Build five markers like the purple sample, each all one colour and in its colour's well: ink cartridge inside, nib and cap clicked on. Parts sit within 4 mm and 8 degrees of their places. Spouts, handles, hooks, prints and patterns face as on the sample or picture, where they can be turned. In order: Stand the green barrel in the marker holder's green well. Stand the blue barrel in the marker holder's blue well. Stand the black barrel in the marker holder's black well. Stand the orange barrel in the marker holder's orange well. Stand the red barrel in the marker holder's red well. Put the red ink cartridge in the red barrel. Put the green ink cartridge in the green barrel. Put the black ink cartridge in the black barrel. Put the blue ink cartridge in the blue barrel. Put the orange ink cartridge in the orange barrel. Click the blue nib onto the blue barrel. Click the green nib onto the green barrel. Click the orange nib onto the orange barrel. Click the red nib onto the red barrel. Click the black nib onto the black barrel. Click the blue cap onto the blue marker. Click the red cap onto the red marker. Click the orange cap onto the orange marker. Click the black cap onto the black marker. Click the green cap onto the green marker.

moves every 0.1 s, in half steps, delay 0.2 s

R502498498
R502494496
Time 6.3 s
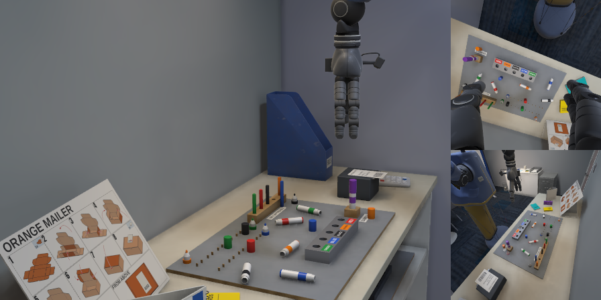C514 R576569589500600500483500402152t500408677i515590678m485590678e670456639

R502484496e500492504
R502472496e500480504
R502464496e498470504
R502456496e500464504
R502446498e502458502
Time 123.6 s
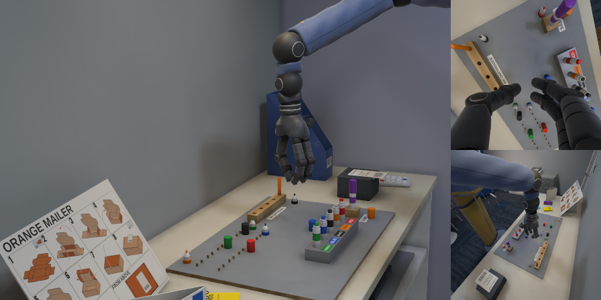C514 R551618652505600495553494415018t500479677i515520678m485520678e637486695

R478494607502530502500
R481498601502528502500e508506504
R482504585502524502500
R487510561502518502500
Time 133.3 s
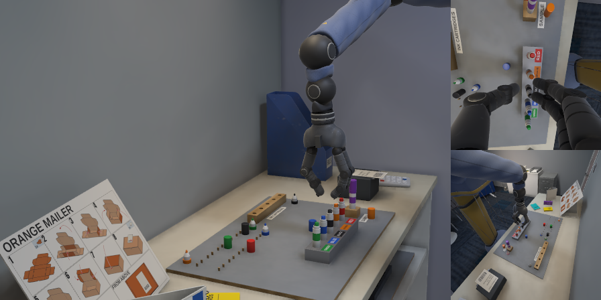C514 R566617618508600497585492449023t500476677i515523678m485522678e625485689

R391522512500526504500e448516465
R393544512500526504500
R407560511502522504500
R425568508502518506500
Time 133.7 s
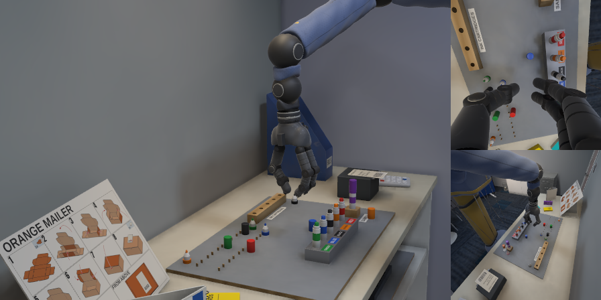C514 R542621621507600496574493433023t500476677i515523678m485522678e613488682

R454560506502512504500
R478540503500506504500
R494518500
R502504498
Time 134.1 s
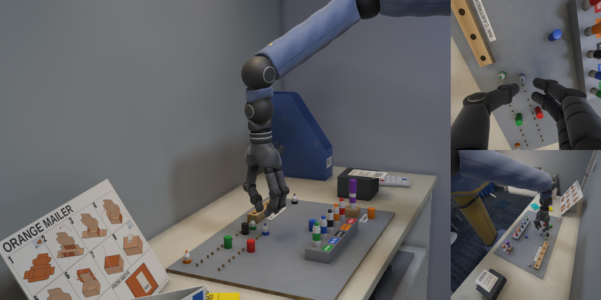C514 R529633623505600496566493425023t500476677i515523678m485522678e606495677

hold
hold
R502510498e494506496
R504524500e492510494
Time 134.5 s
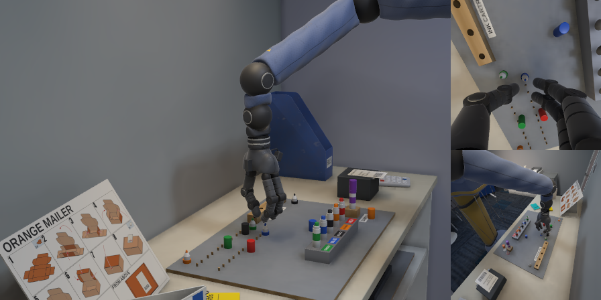C514 R527636623504600496565494424023t500476677i515523678m485522678e606497677

R504532500e492520494
R504534500t500501500i500499500m500499500
R502526498t500504499i500497499m500497499
R502518498t500504500i500496500m500496500
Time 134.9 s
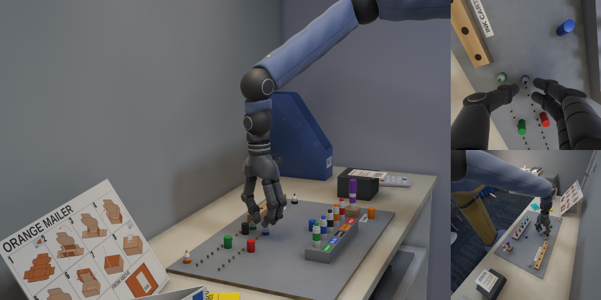C514 R528641624504600496565494424023t500476677i515523678m485522678e605499676

R502510496t500505500i500495500m500495500
R502504496t500504500i500496500m500496500
R500500498t500505500i500495500m500495500
Rt500505500i500495500m500495500
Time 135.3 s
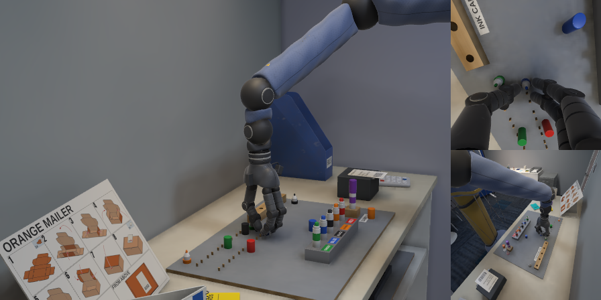C514 R528646624504600495565494425014t500481677i515519678m485518678e604502675

Rt500504500i500495500m500495500
Rt500499500i500501500m500495500
Rm500498500
Rt500504498i500496498m500499499
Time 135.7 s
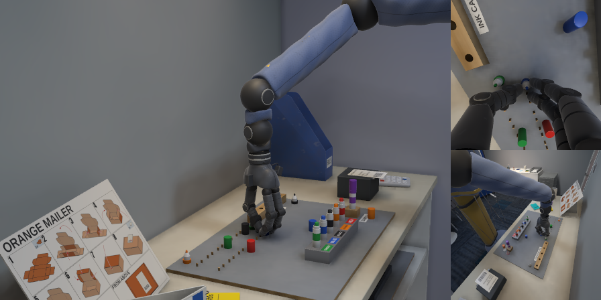C514 R528646624504600496565494424007t500484677i515516679m485513678e604502675

R502498498t500507498i500493498m500498499
Rm500497498
Rt500506498m500496498
Ri500493498m500496498
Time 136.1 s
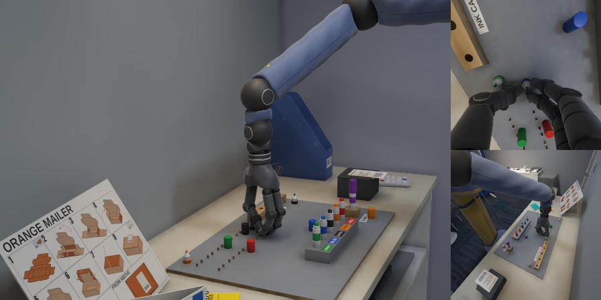C514 R528647624504600495565494425006t500485676i515516678m485512678e604502675

hold
Rm500497499
R502494498
R502482498
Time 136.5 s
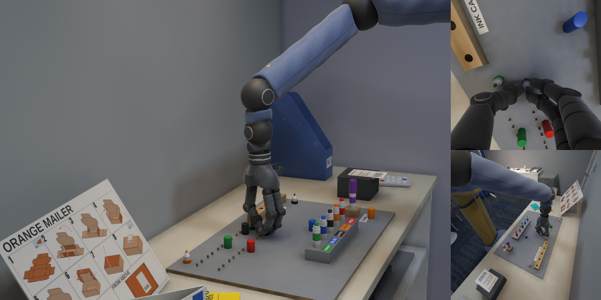C514 R528647624504600495565494425005t500486676i515516679m485511677e604502675

R502466496
R513444487500498500500
R527422475500492498500
R546412456500486496500e510448509
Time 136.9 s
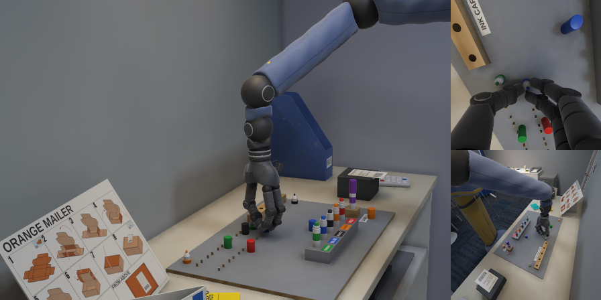C514 R528643624503600495565494424004t500486676i515516679m485509676e605500676

R565412435500478496500
R578418424500474494500
R584430418498472492500
R582450418496472492500e494476492
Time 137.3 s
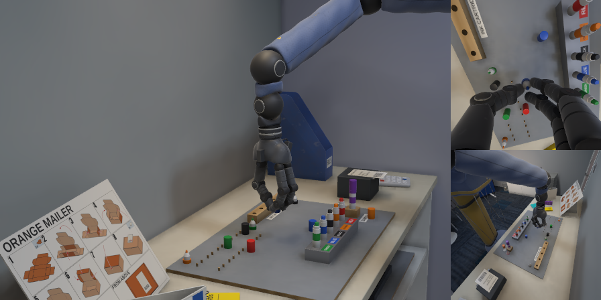C514 R539624613505600496574494433003t500486676i515516679m485509676e609488679

R580476422496474494500e489488487
R567500435498478494500
R551514451498484494500
R530524470498490496500
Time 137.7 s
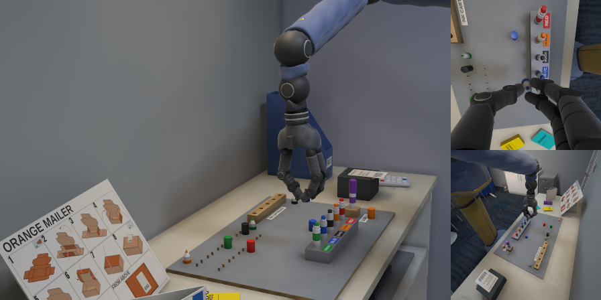C514 R554615598509600496585490448003t500486676i515516679m485509676e608484677

R513524487
hold
R502502498
hold
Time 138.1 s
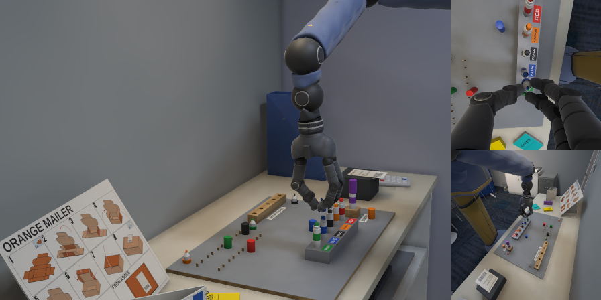C514 R561620591512599496588488455003t500486676i515516679m485509676e605487675

R502498496
hold
hold
R504502502
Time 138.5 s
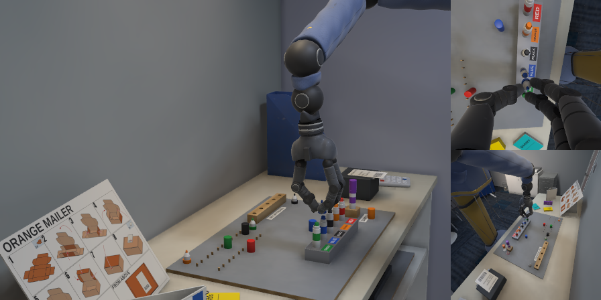C514 R561620591512599496588488455003t500486676i515516679m485509676e604488675

R506506504502500502500t500504499i500492497
R508508506504500504500
R508510508504500504500
R508510506502500504500
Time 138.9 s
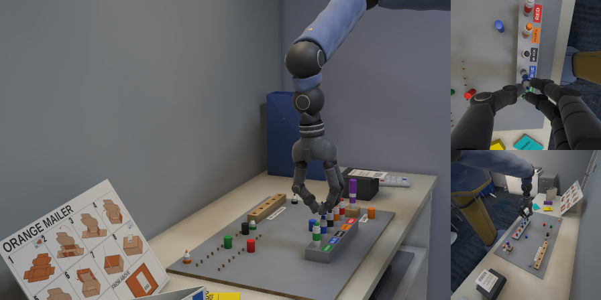C514 R562622592510599497589489455004t500486676i515516678m485509676e605488676

R506510502
R502508500
R502506498
R502504498
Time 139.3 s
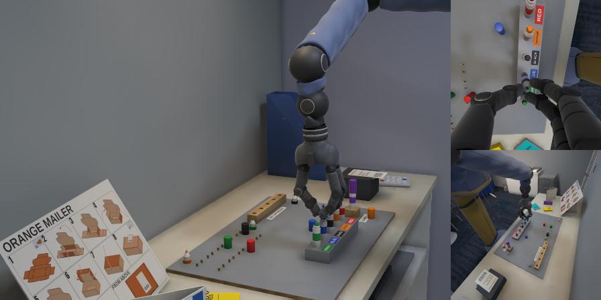C514 R562625594509600498589491455004t500486677i515516678m485509676e606490676

R502504498
R502506498
R502506496
hold
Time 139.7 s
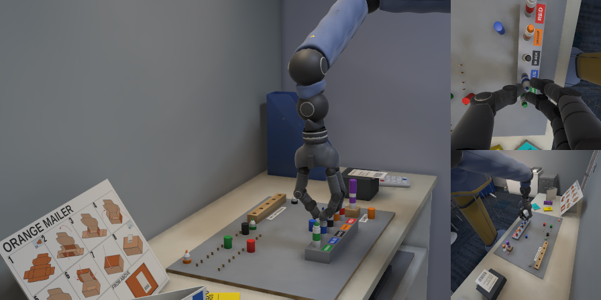C514 R563626594509600498589491455004t500486677i515516678m485509676e606491676

hold
hold
R502502498t500506498i500491497m500499500e500498500
R502508498t500511495i500487495m500495498
R500512498t500514494i500485494m500493497
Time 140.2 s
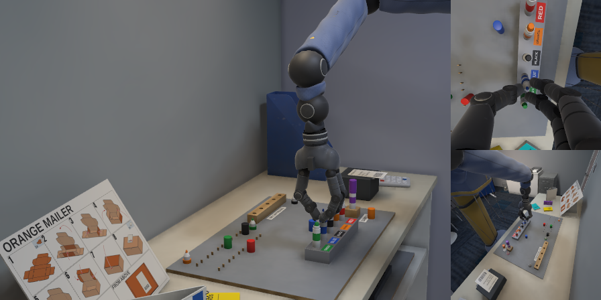C514 R563627593509600498589491455004t500486677i515516678m485509676e606491676

R502518498
R502520498i500484494
R504524498t500512495i500485495
hold
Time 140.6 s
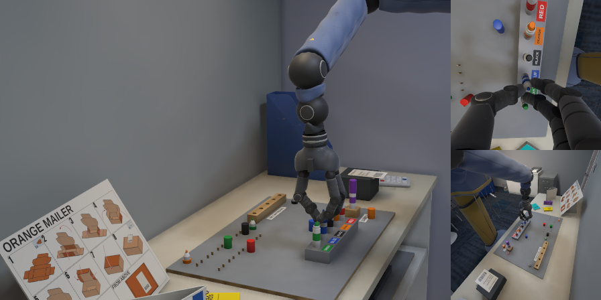C514 R562628593509600498589491455000t500488675i515517678m485503674e605491676

R504520498t500507497i500488497m500501500
R504512498t500503499i500490498m500504502
R506502496t500501500i500494499m500504502
R506498496t500501500i500498500m500500501
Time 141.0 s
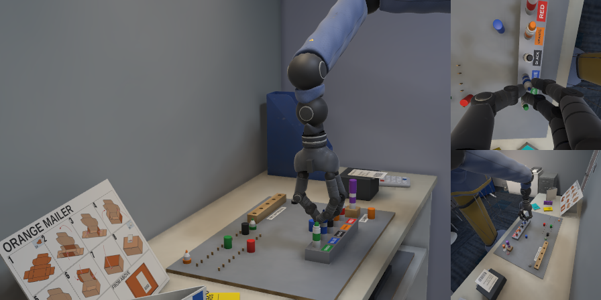C514 R562628594509600498589491455000t500489674i515518678m485504674e604492675

R504494496t500500499i500501500m500498499
Rt500499500i500502500m500499499
R502494496t500498500i500503500m500502499
Rt500496500i500504500m500504500
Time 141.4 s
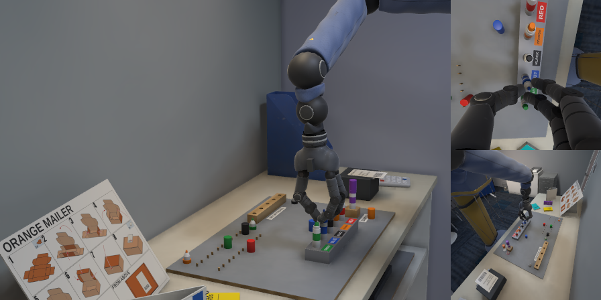C514 R562628594509600498589491455002t500488675i515519678m485505676e605491676

R502496498t500490501i500508500m500514502
Rt500490502i500505500m500515503
Ri500501500m500513503
Ri500497500m500508502
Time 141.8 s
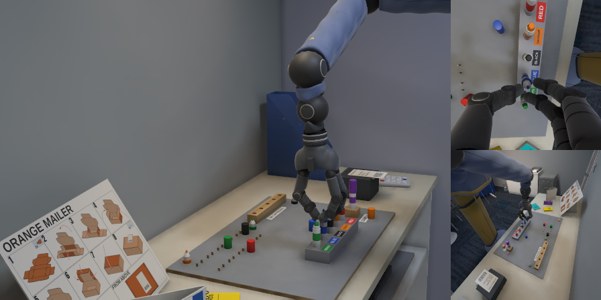C514 R562627594509600498589491455015t500481675i515525678m485512676e605491676

R502488496
R502474496t500499500
R498450502
R492428508t500501500i500499500m500499500e516456509
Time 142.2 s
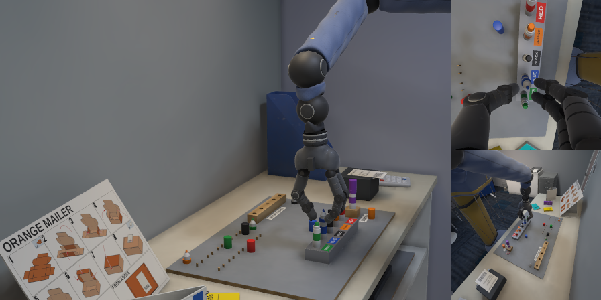C514 R562626593509600498589491455024t500476677i515524678m485523678e606490676

R477426523t500501500m500499500
R456438540
R435462559500500502500
R422484572
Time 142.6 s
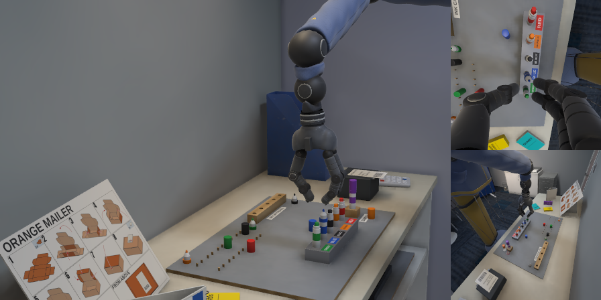C514 R560614596508600498589492455023t500476677i515523678m485522678e609483678

R416508578e500500500
R414528576502500504500
R416550576m500501500
R418570576502500504500
